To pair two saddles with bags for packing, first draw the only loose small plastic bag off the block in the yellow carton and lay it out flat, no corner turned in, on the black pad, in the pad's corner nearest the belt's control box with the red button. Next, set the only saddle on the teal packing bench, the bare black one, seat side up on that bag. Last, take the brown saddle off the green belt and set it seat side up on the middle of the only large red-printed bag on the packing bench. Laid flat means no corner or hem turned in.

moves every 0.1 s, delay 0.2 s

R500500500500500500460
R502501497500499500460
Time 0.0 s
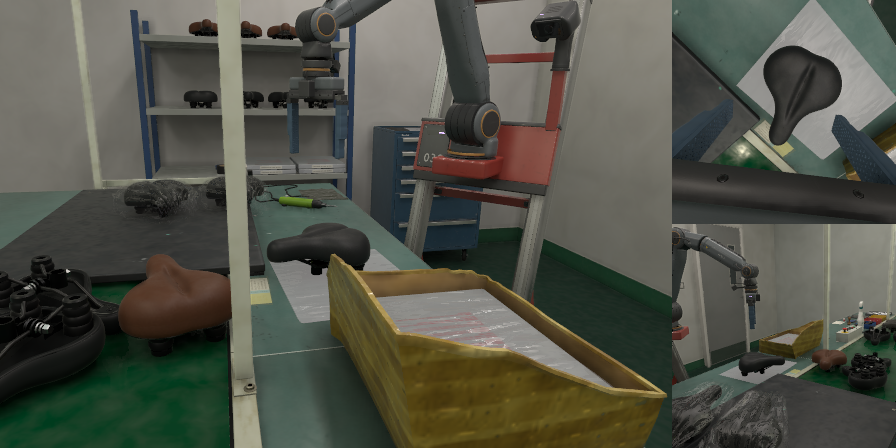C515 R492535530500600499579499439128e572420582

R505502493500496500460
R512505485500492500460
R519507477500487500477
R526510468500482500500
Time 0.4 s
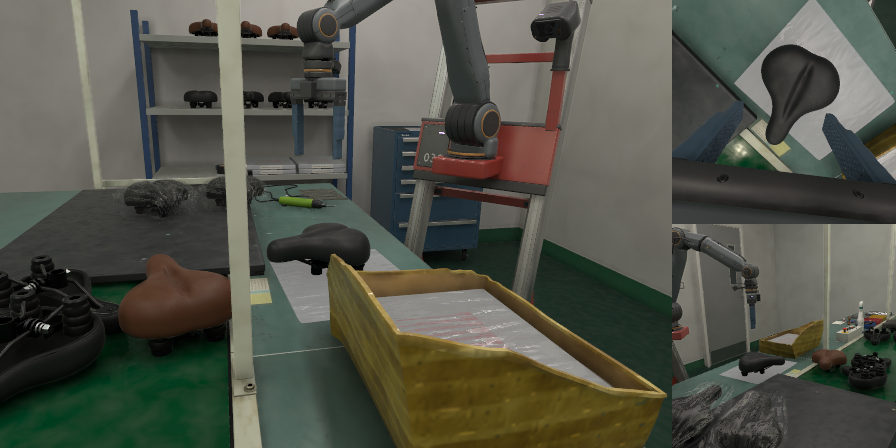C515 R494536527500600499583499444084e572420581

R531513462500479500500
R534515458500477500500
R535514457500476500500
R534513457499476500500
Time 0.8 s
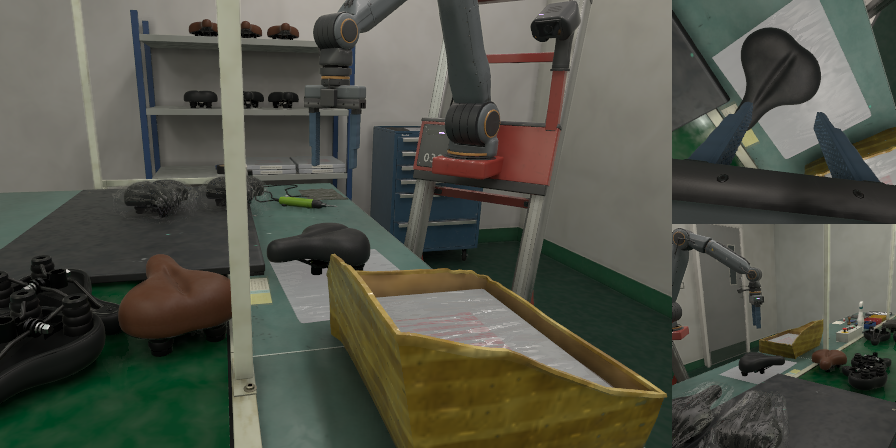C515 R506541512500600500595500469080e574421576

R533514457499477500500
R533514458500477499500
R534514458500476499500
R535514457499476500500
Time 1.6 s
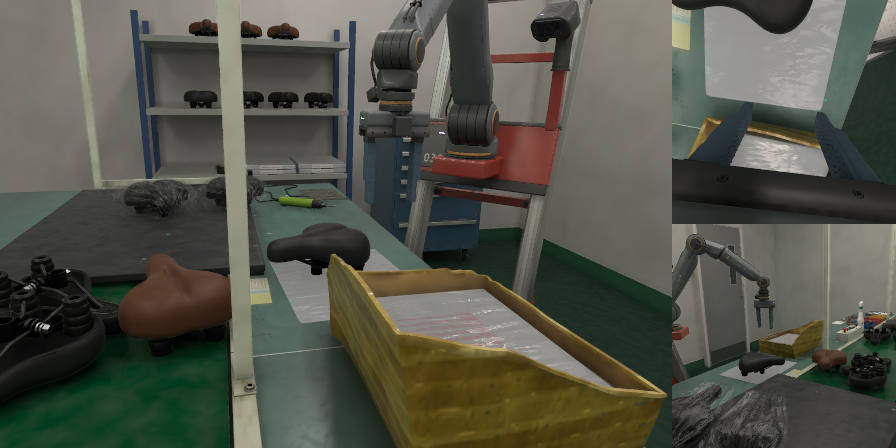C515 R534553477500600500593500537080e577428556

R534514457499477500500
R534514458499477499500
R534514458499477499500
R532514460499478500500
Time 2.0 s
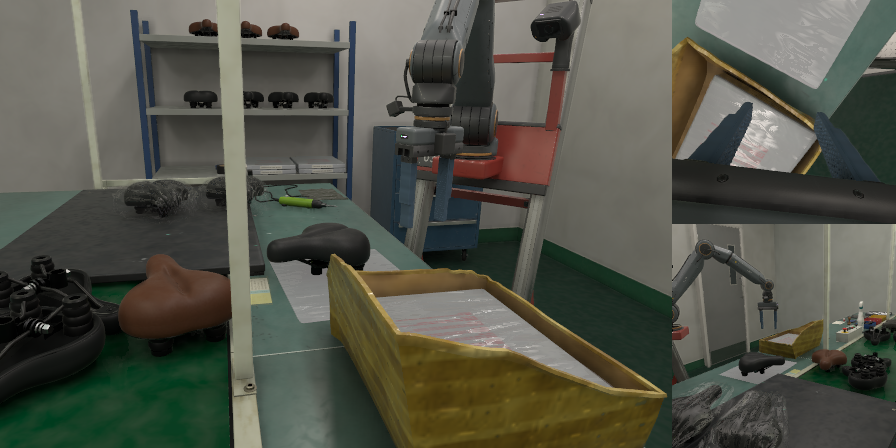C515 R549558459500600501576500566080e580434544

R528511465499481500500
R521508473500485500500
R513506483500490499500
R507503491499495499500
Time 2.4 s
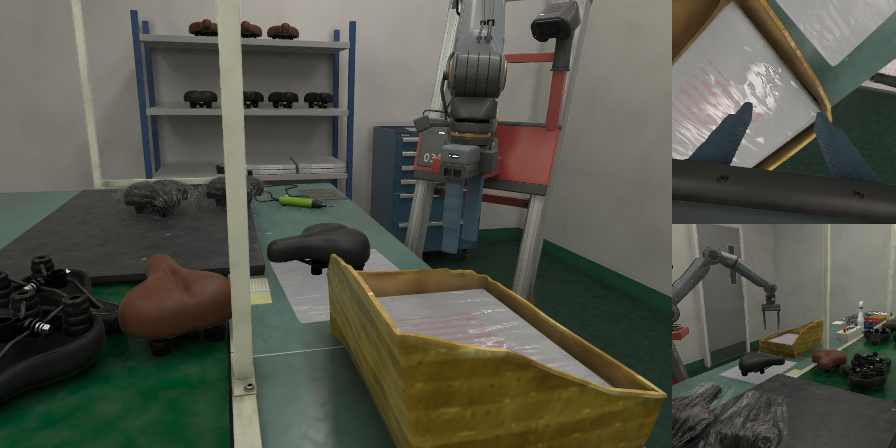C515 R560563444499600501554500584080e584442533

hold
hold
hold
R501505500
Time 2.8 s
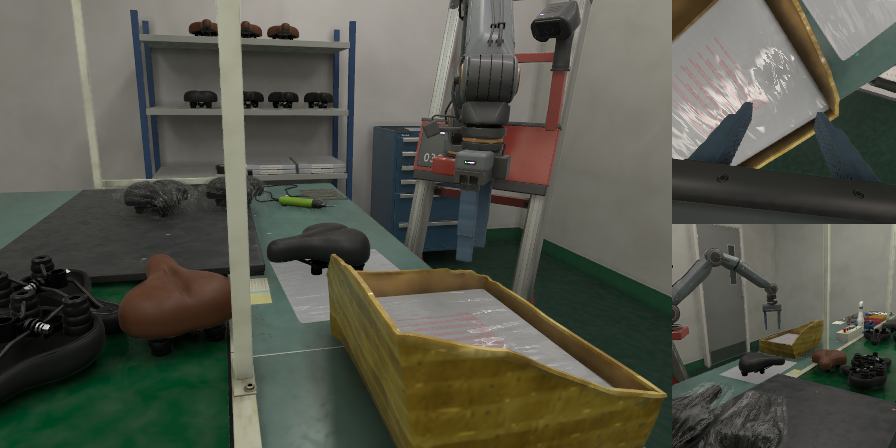C515 R562564442500600500551500586080e584443532

R501512500
R503524500
R504532500
R505538500
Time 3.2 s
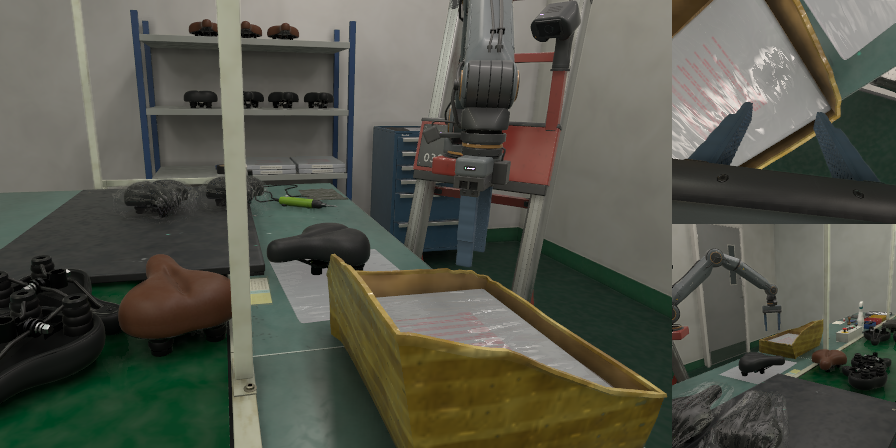C515 R563569442500600500551500586080e584445530

R504537499
R503530499
R502521500
R501514500
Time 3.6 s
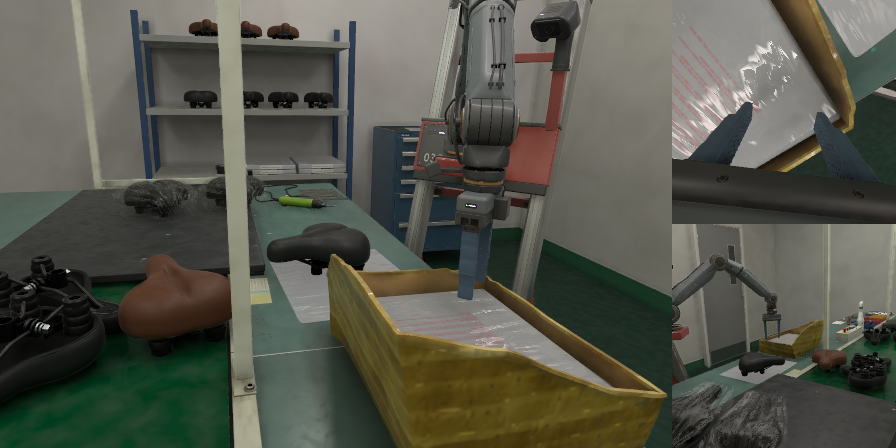C515 R564584442500600500551500586080e584451524

R500512500
R499509500
R499507501
R500508501
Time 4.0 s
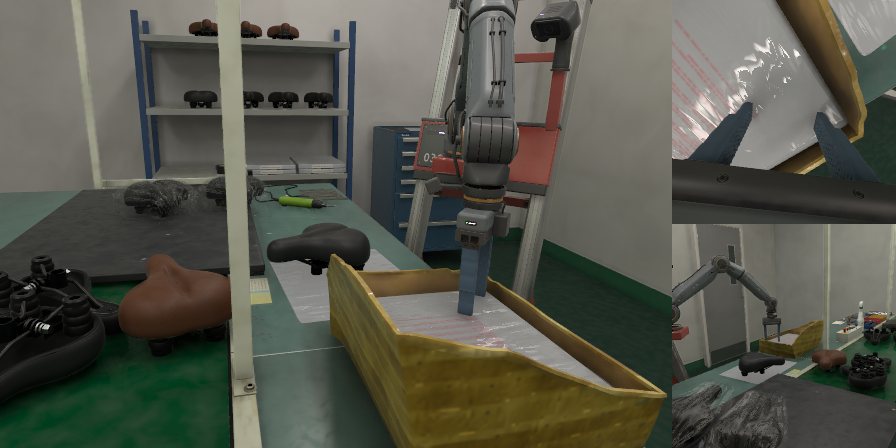C515 R565588441500600500551500586080e583453523

R500508501
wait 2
R500505501500500500490
R500502501500500500490
R500501501500500500490
R499501500500500500490
R497501496500500500490
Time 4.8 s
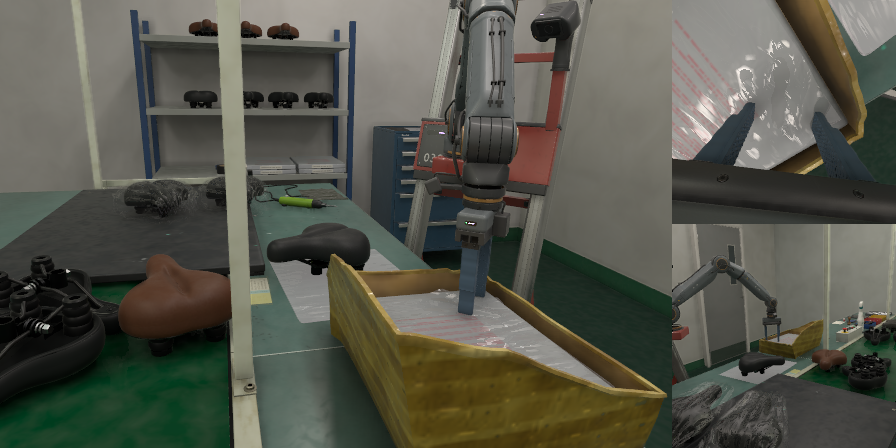C515 R565588441500600500551500586070e583453523

R494501492
R490501489
R489500487
R491494488
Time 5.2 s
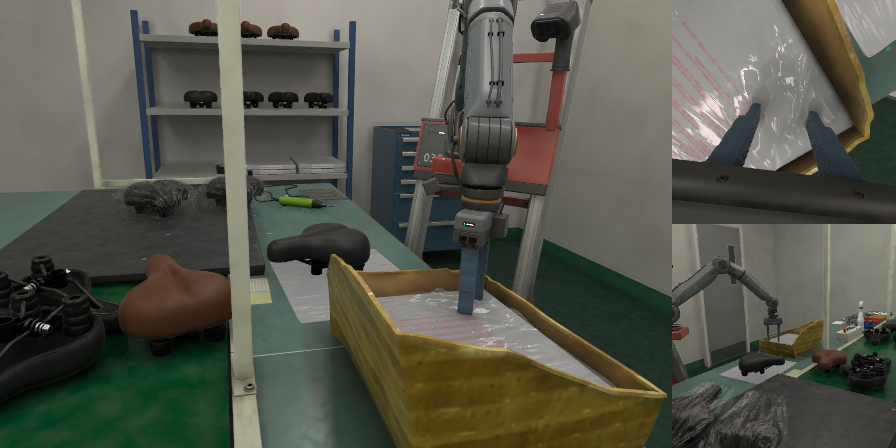C515 R562588439500600500551500586060e582455521

R495487493
R500483503
R506483512
R512488520
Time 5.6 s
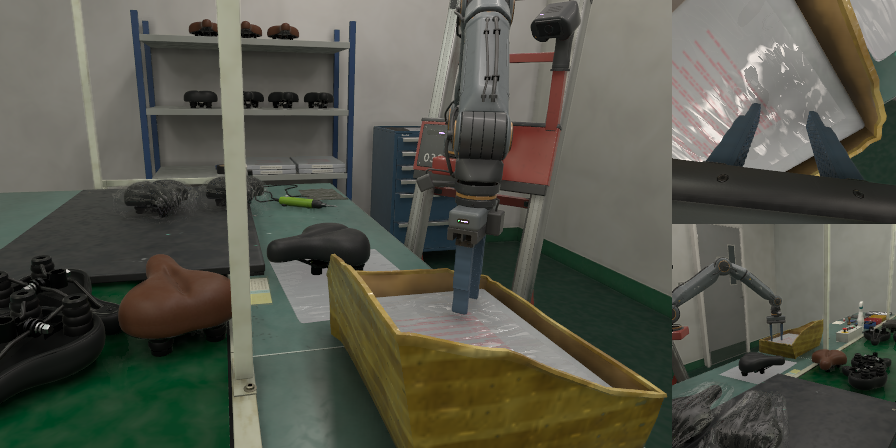C515 R560584436501600500551500586060e582455522

R515494524
R513499521
R509499515
R504499508
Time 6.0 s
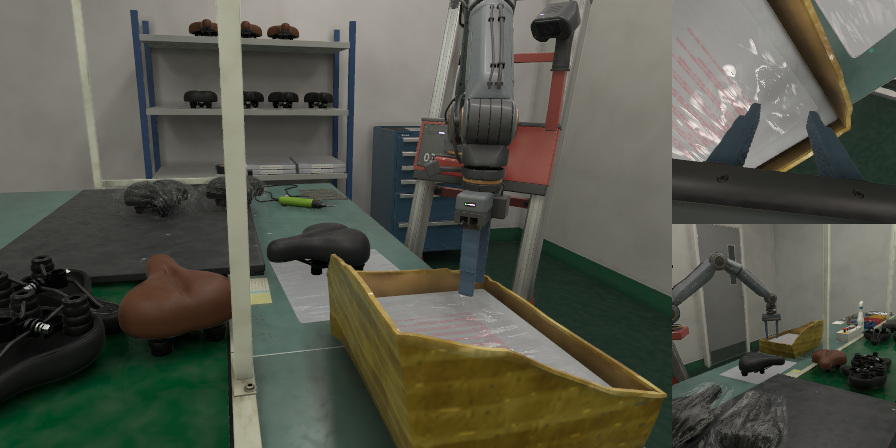C515 R565580445500600500551500586060e585447527

hold
hold
hold
R496502495500500500520
R492504490
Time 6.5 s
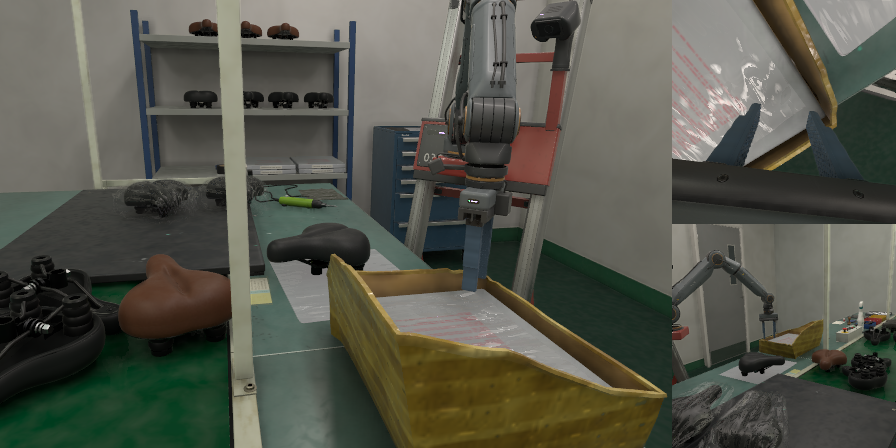C515 R567580447500600500551500586060e585446529

R487507482
R484507477
R486511480
R490513487
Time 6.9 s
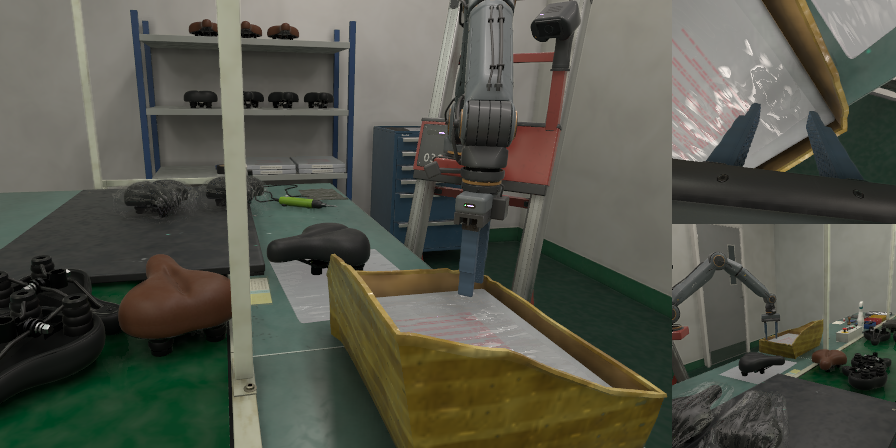C515 R563582441500600500551500586063e582451524

R495513493
R498510497
R500506500
hold
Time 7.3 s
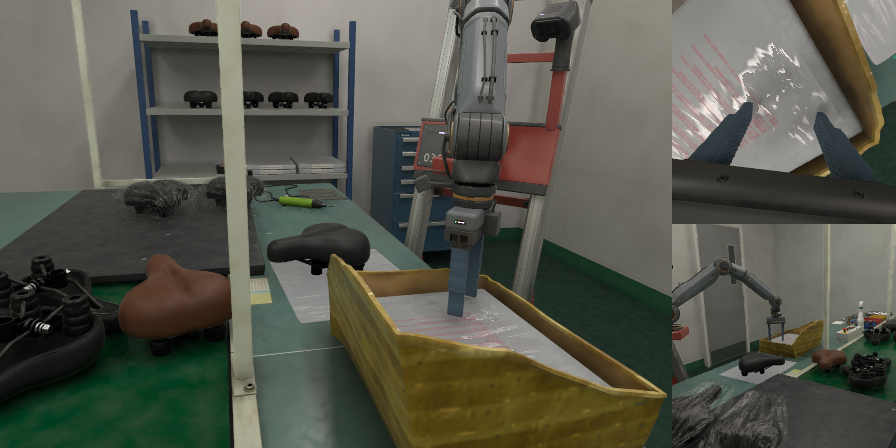C515 R559587436501600500551500586080e581457520

hold
hold
R500501500500499501490
R500501500500499501490
R500501500500500500490
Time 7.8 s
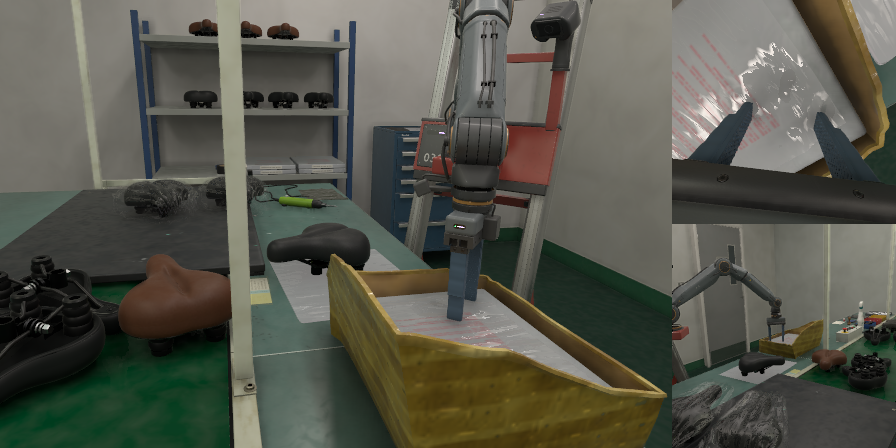C515 R559588436500600500551500586080e581457520

R500501500500500500490
hold
hold
R500501501500500500492
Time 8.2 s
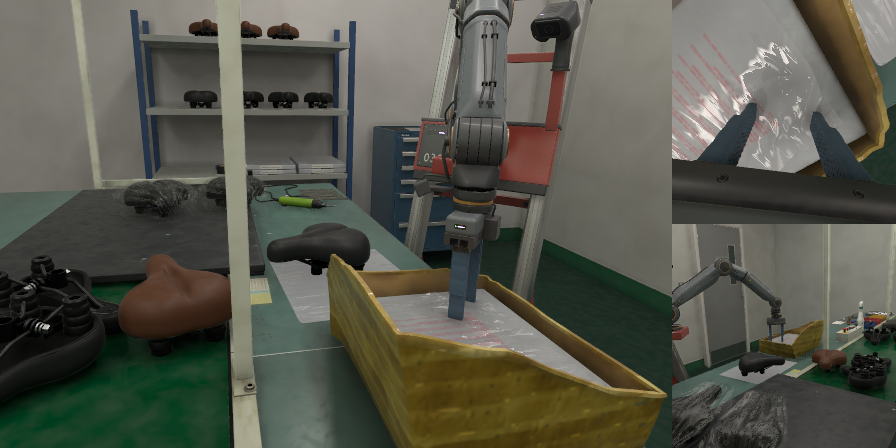C515 R559588436500600500550500587070e581457520

hold
hold
R500501500
hold
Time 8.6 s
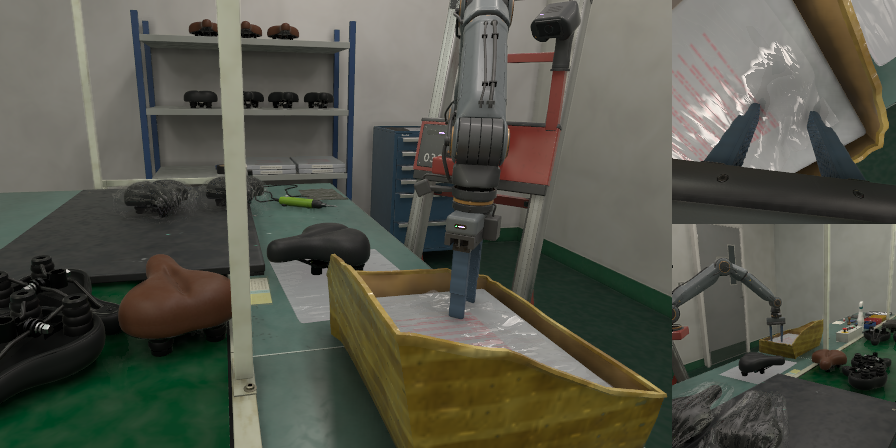C515 R559588436500600500550500587062e581457520

hold
hold
hold
R500501500500500500518
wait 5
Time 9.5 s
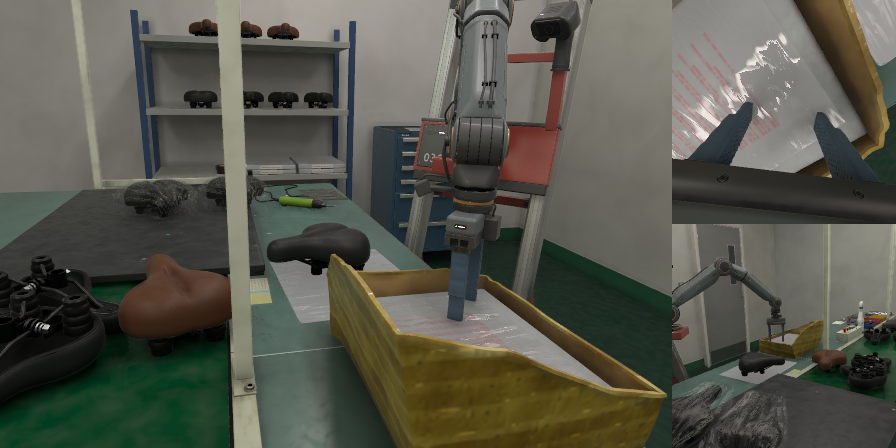C515 R559588436500600500550500587080e581457520

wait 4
R500499501
R500494501
R502489503
R505486509
R509489516
R512493521
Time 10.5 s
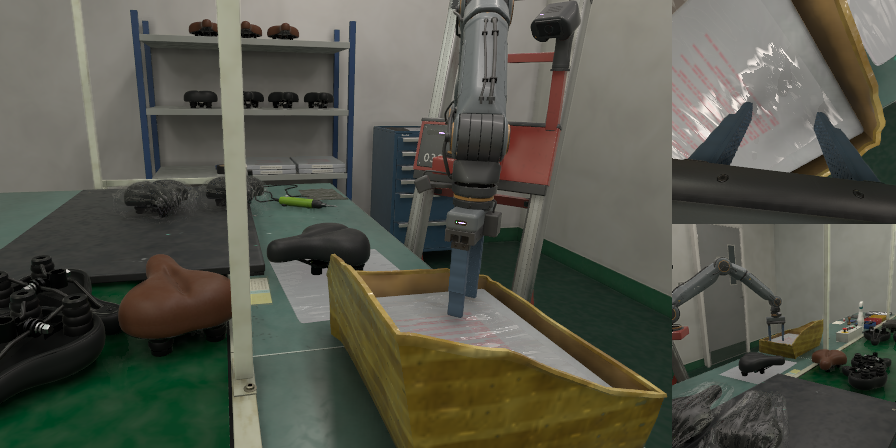C515 R560585437500600500550500587080e582454522

R512498521
R510499517
R506499509
R503499504
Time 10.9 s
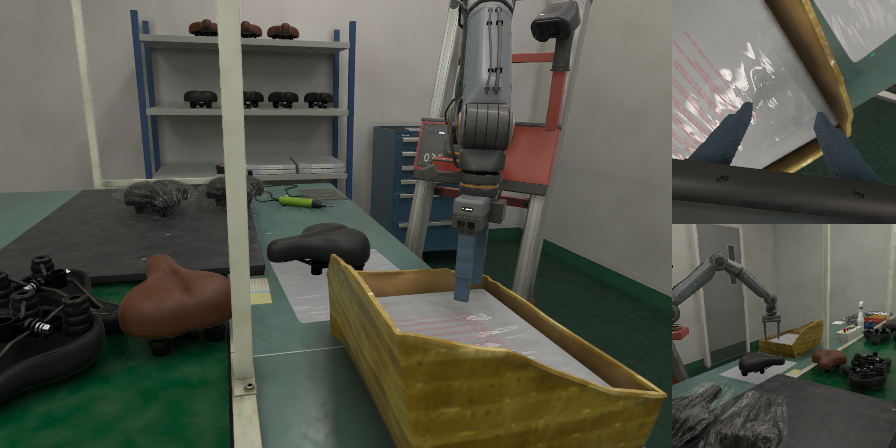C515 R564582445500600500550500587080e584447527

hold
hold
hold
R499500500500500500460
hold
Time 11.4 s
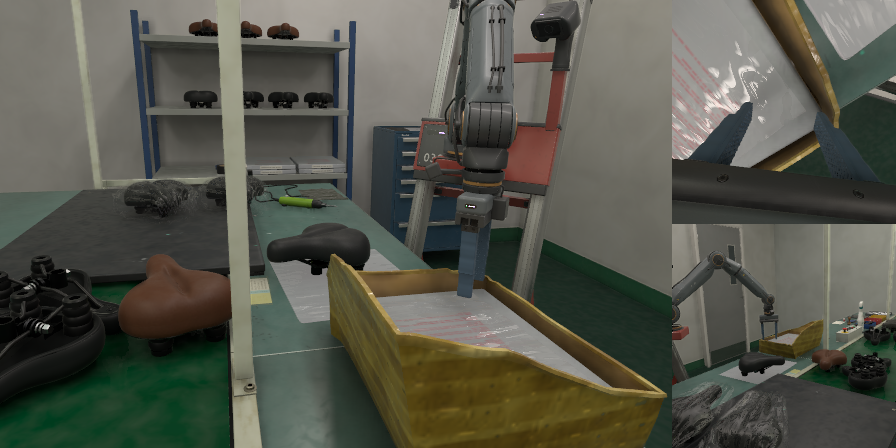C515 R565582447500600500550500587080e584447528

R500500500
hold
hold
hold
hold
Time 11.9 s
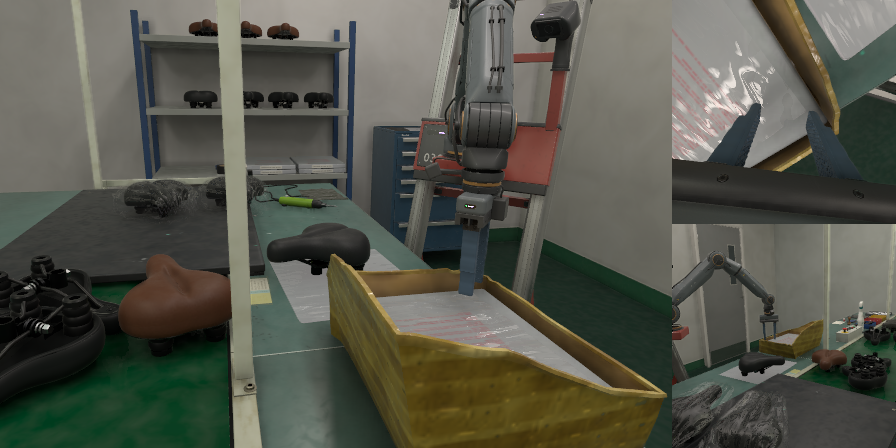C515 R565582447500600500550500587040e584447528

hold
R501501502499500501500
R502502505497500502500
R503503508495499502500
R503505509495499503500
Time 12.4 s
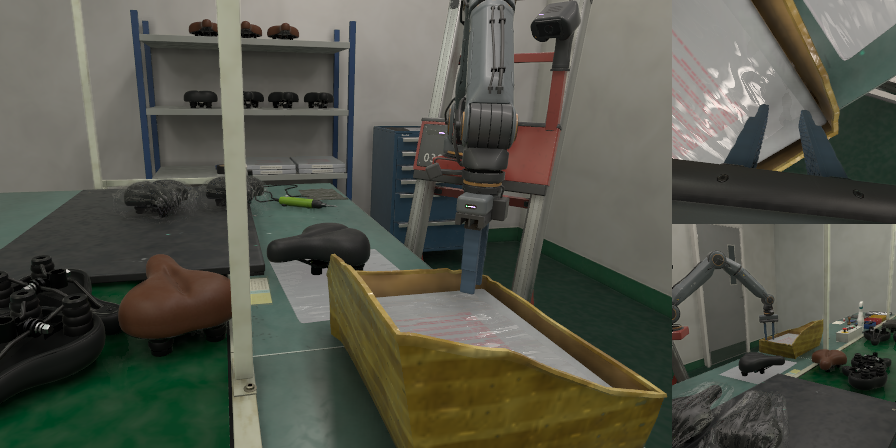C515 R566583448499600498550502587040e585446529

R503507507496500502500
R502509504498500501500
R500509501
R500507499
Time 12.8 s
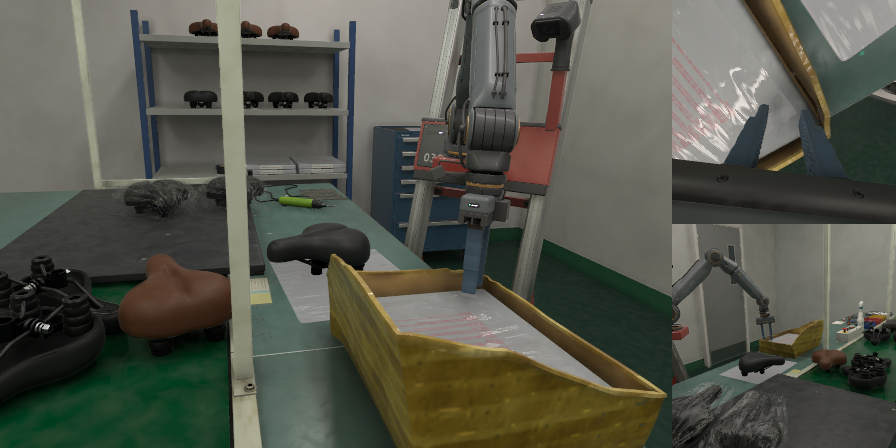C515 R567586451496600493549508587040e586443531

R500505500
hold
hold
R499501499
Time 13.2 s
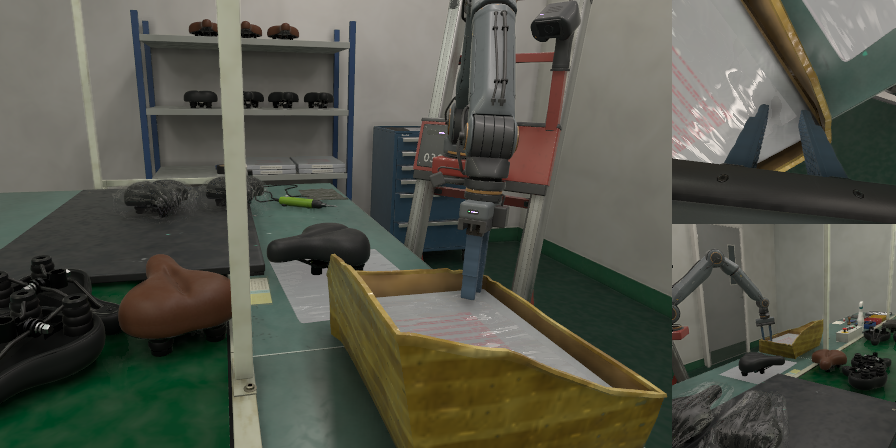C515 R567587450496600493549508587040e586444530

R498501497
R497501496
R497500495
hold
hold
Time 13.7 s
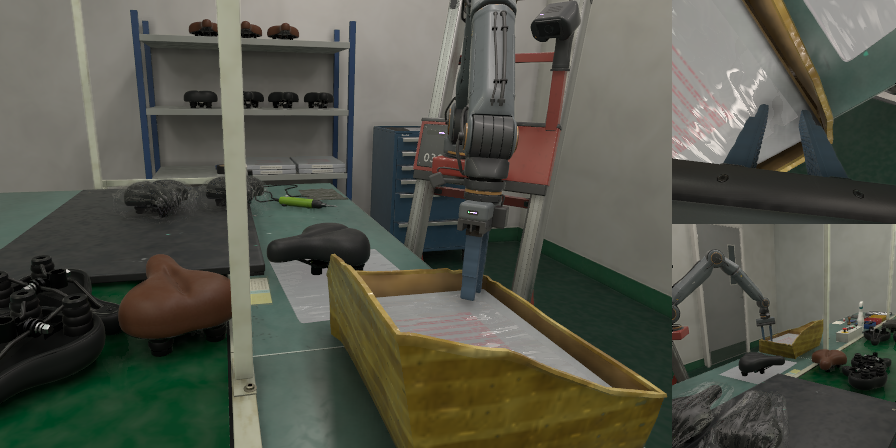C515 R566588450496600493549508587040e586445529

hold
R499499499
R498498498
R498497498
R499497498
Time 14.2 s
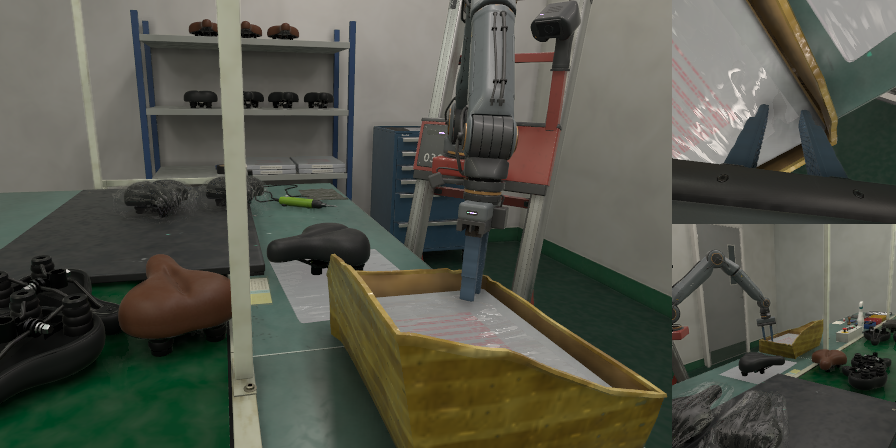C515 R566587449496600493549508587040e585445529

R499497498
R499497498
hold
hold
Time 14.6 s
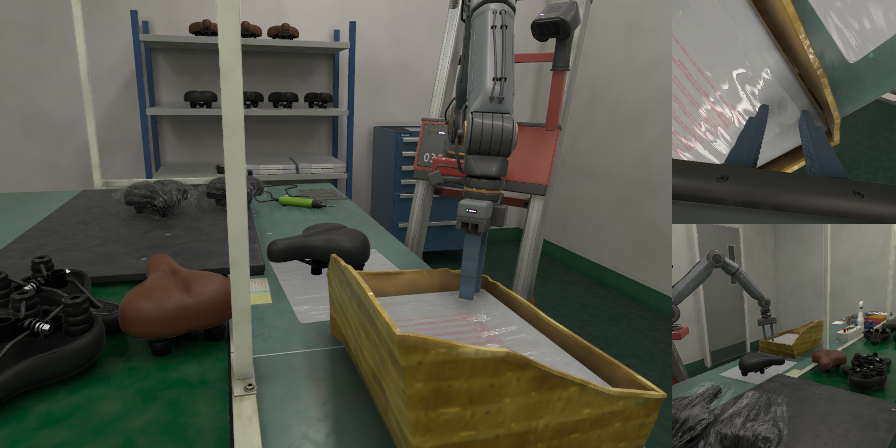C515 R565586448496600493549508587040e585445529

hold
R499500499501500500508
R498500497502500499500
R496501494504500498500
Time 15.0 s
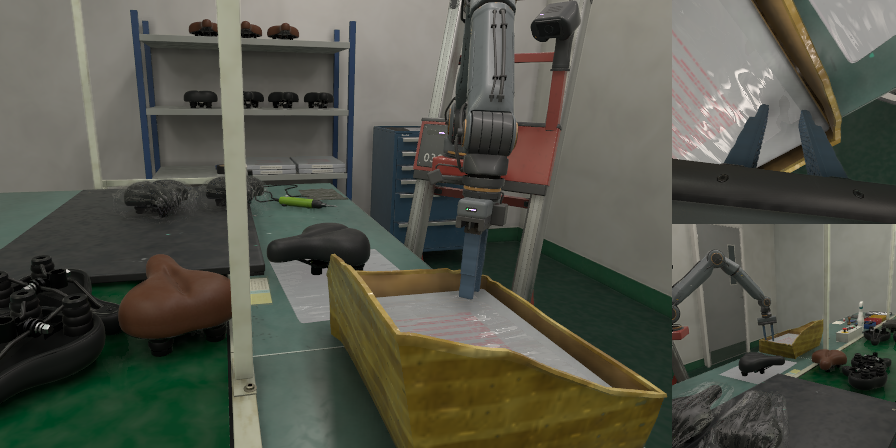C515 R565586448496600493549508587040e585445529

R496501493504500497500
R497503494504500497500
R498504497503500498500
R499506498
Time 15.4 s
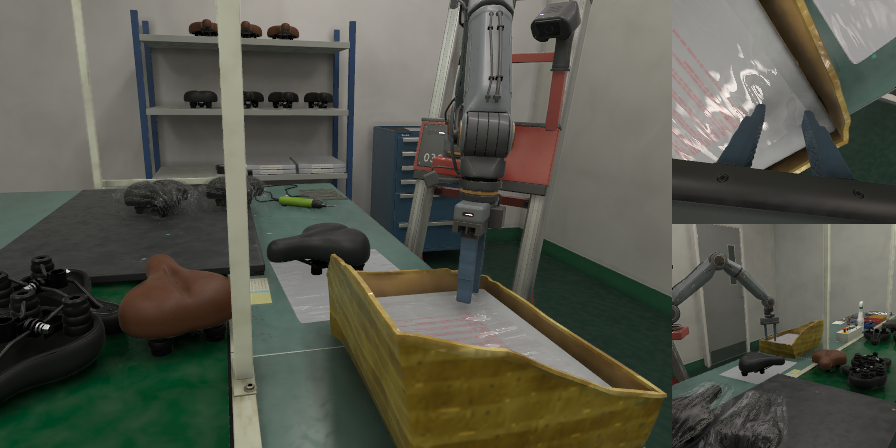C515 R563586445499600498549502587048e583449526

R499504499
hold
R500501500
hold
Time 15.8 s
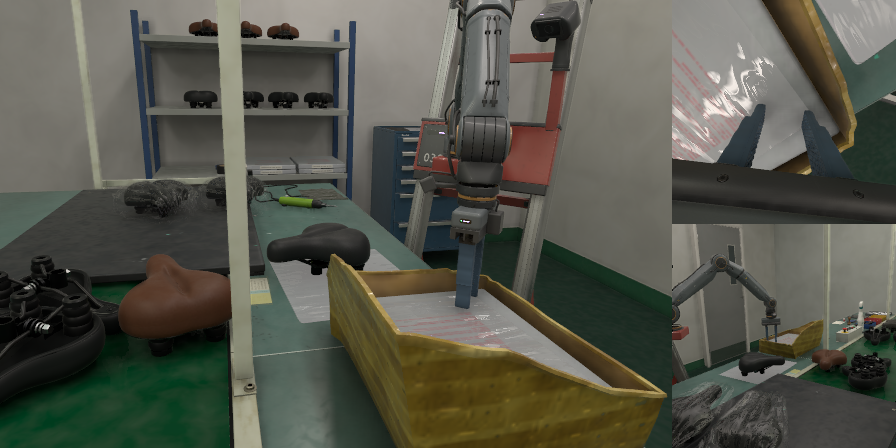C515 R563588444500600500549500587048e583451524

hold
hold
R500501500500500500490
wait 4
R500501500500500500497
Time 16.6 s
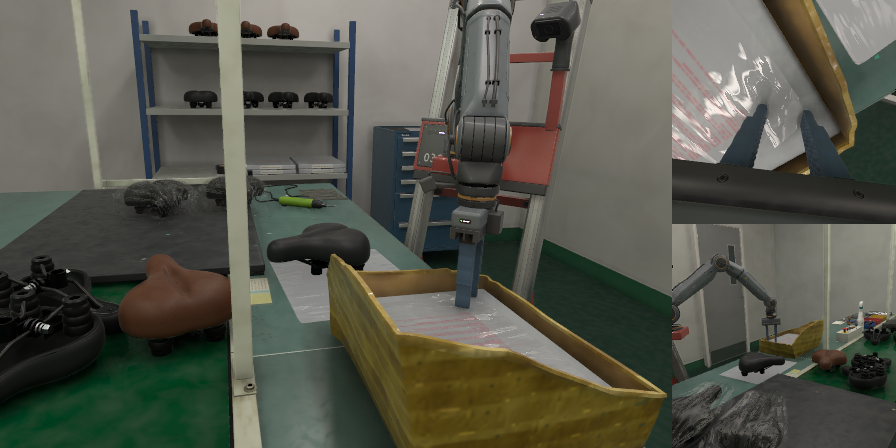C515 R563588444500600500549500587038e583451524

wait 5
R500501501500500500503
hold
hold
hold
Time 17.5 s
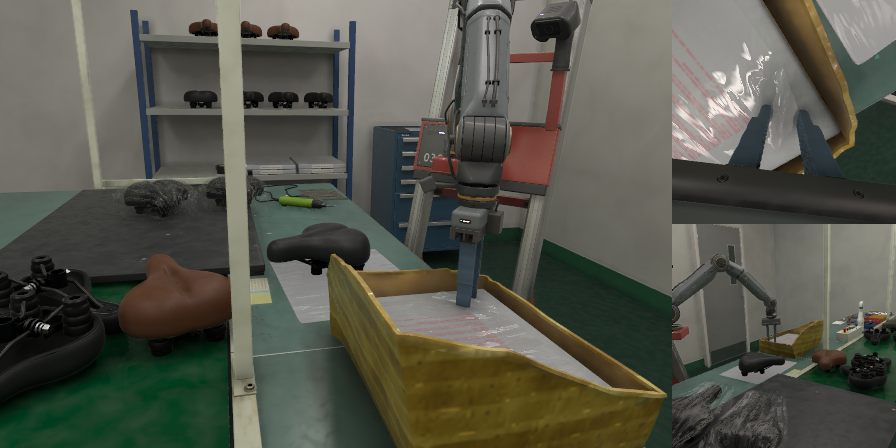C515 R563588445500600500549500587035e583451524

R501501500500500500497
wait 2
R500501500500500500509
hold
R500501500500500500490
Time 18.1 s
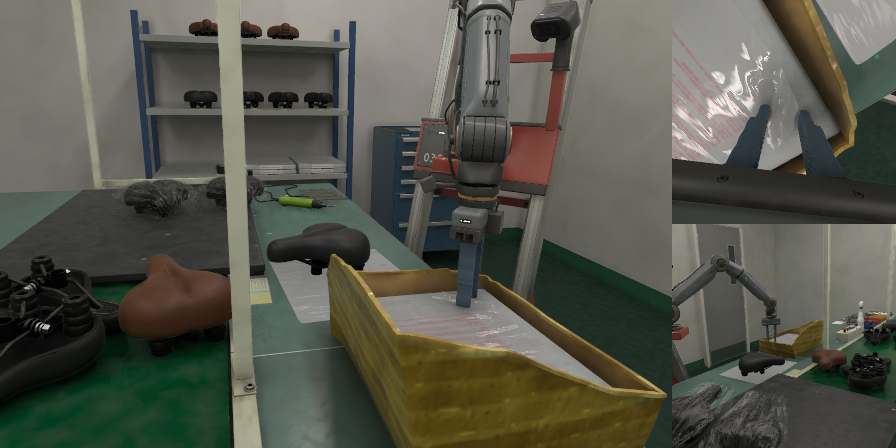C515 R563588444500600500549500587035e583451524

hold
hold
hold
hold
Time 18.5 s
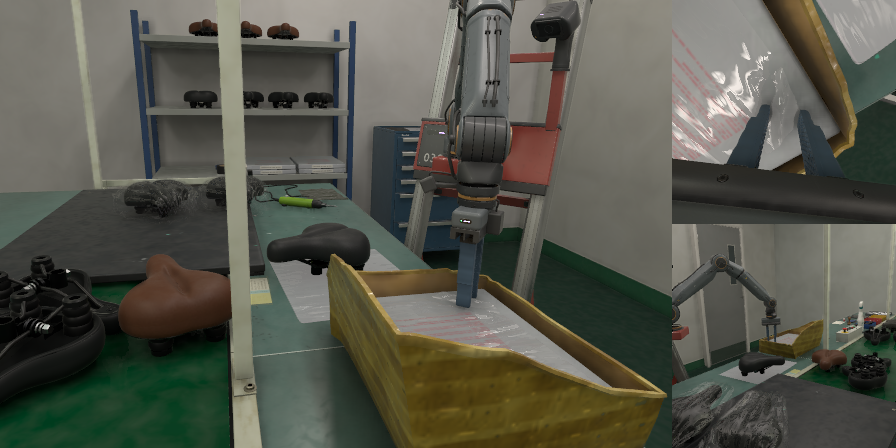C515 R563588444500600500549500587031e583451524

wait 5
R500501501500500500518
hold
hold
R500501500
hold
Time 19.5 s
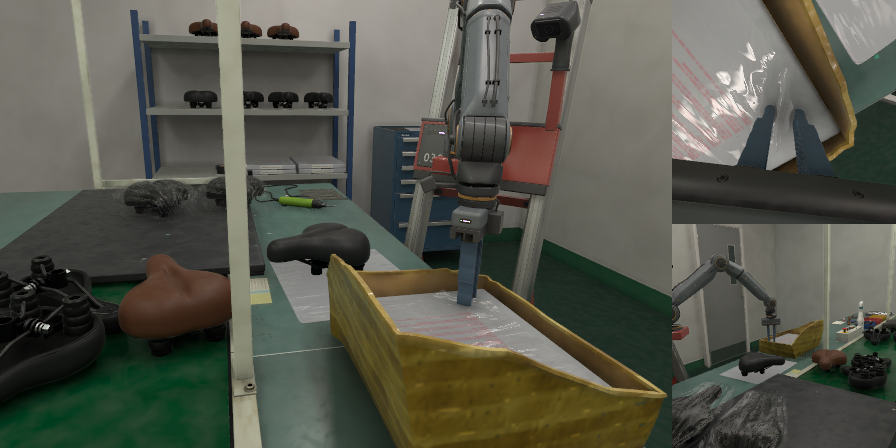C515 R563588445500600500549500587025e583451524

hold
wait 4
R500499500
R500495500
R501490502
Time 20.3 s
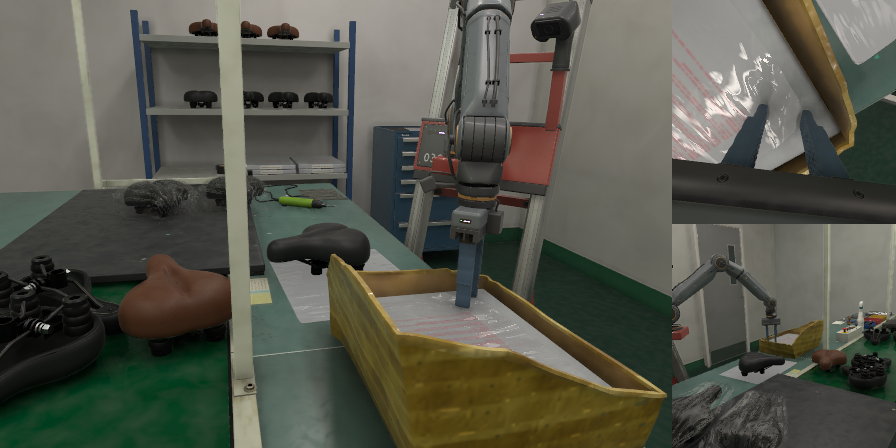C515 R563588445500600500549500587043e583451524

R503487504
R505488509
R508492513
R509495515
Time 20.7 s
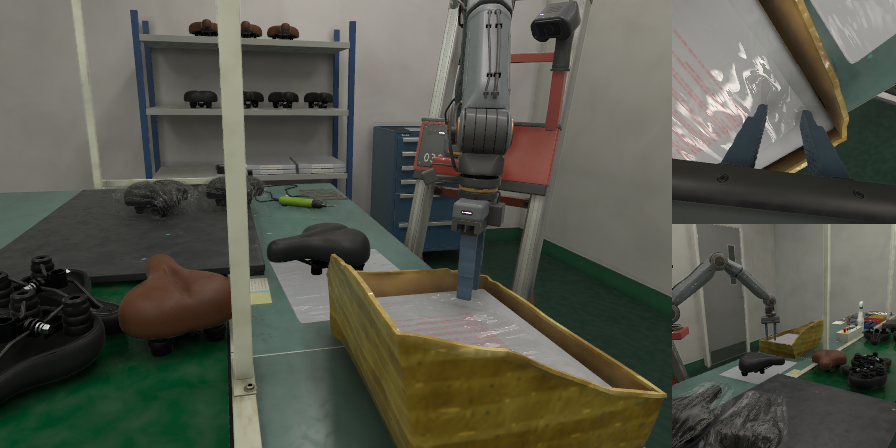C515 R564583446500600500549500587043e584447527

R507497512
R504498509
hold
hold
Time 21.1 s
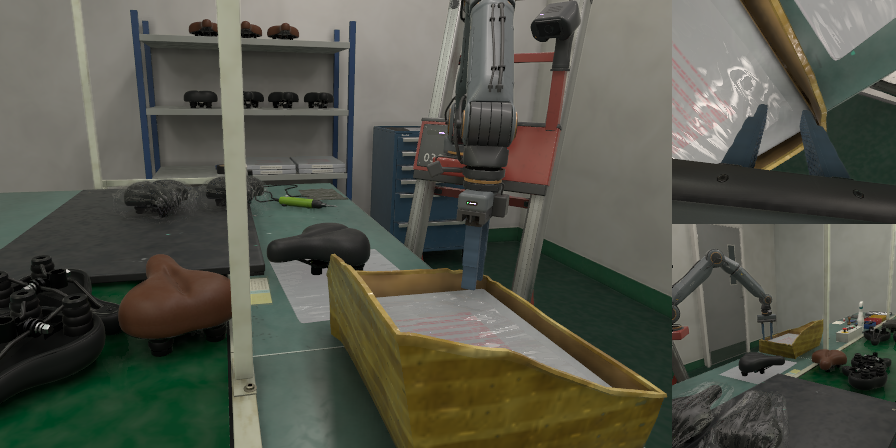C515 R567582452500600499549500587043e585444531

hold
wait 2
R500504500500500500492
R500509500
R500512500
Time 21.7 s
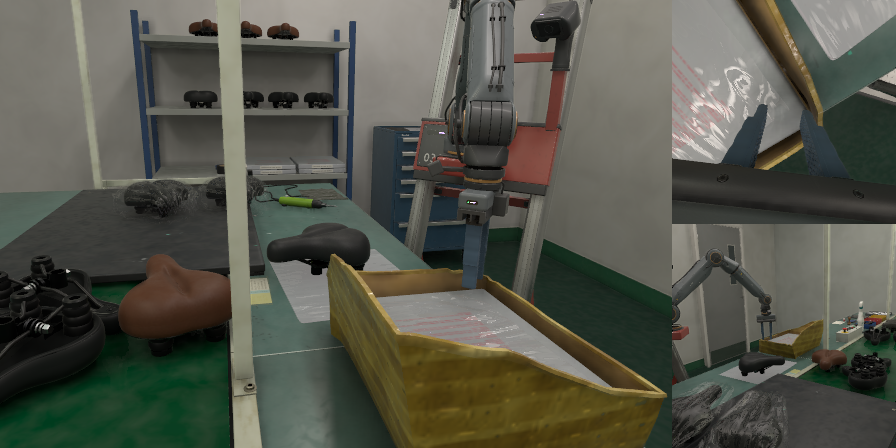C515 R567582452500600500549500587043e585444531

R500512500
R500510500
R500508500
hold
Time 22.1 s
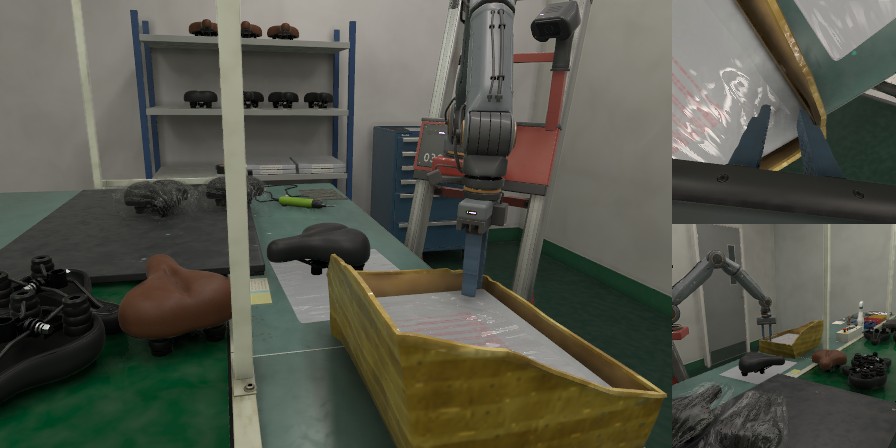C515 R567587452500600500549500587035e585446528

hold
R500501501499500501489
R500501501498500501500
hold
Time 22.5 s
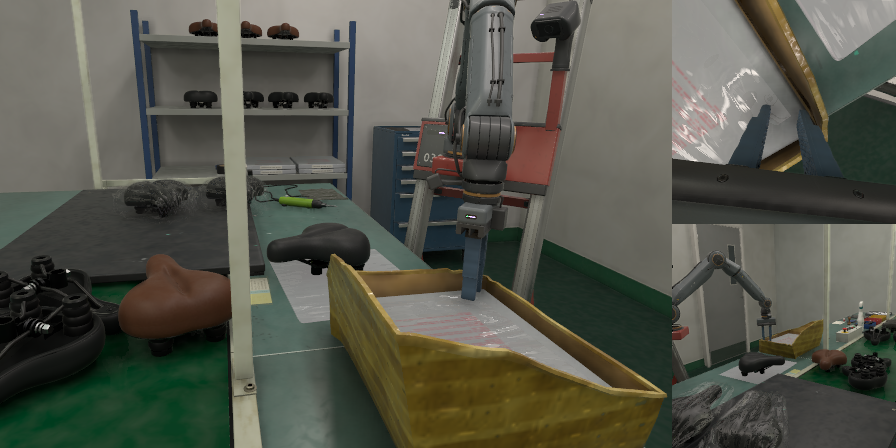C515 R567588452499600499549501587035e585446528

R500501500
hold
hold
hold
hold
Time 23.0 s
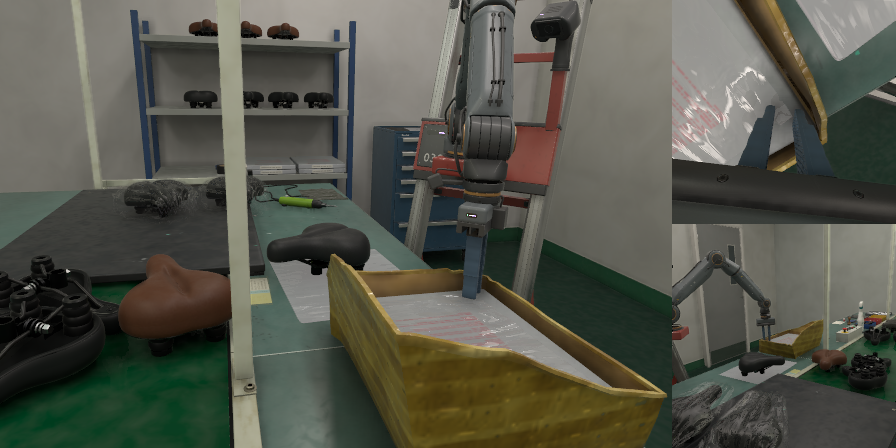C515 R567588452499600498549503587024e585446529

R500501500503500499500
R499500500507500497500
R499499500511500494500
R499499500514500492500
R500499500513500493500
R500500500510500494500
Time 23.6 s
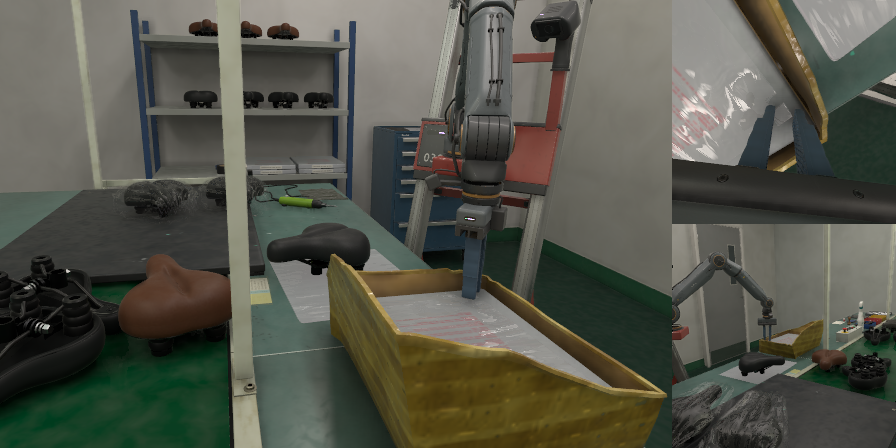C515 R567587452505600508549491587024e583451524

hold
R500501501
R501501501501501500500
hold
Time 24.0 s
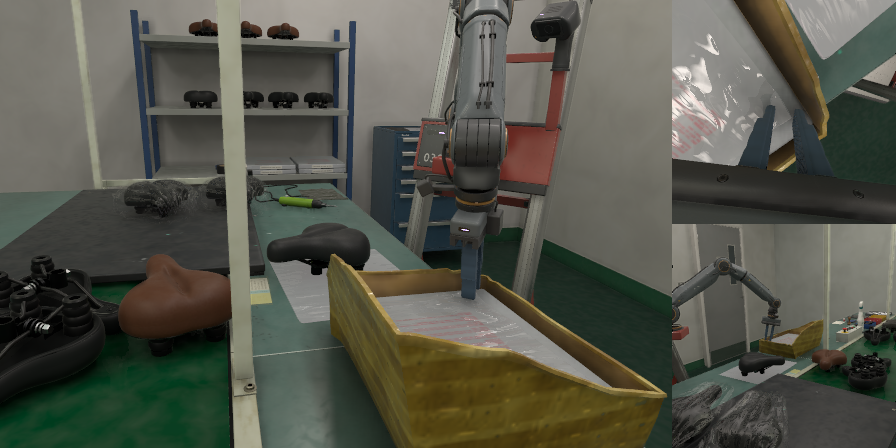C515 R567586451511598519548478585024e581456521

hold
hold
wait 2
R500501500504500498496
R500500500507500496500
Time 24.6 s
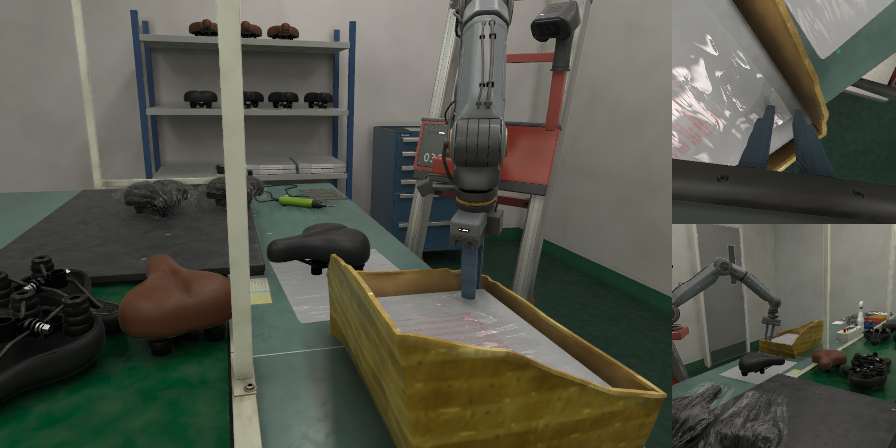C515 R567586451511597520549477584024e581456520

R500500500509500495500
R500500501508500495500
R500500500506500497500
hold
